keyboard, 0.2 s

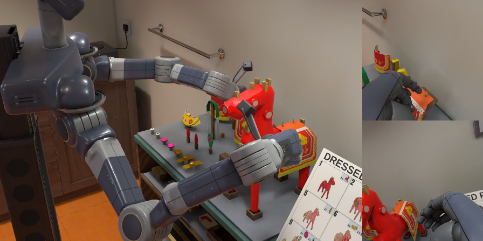R 190 494 883, -15 51 85, 96 -13 25, 29, tips 15 25 124, 21 69 125, 4 69 125, -12 70 122, -28 72 109. L 236 607 1327, 69 72 5, 6 1 -100, 56, tips 15 2 125, 15 -95 126, 6 -44 74, -10 -40 66, -21 -39 60. Base. Camera 832, -2 44 90, 100 4 0

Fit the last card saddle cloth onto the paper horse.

R> x1 L> a7 f8 w20 q8
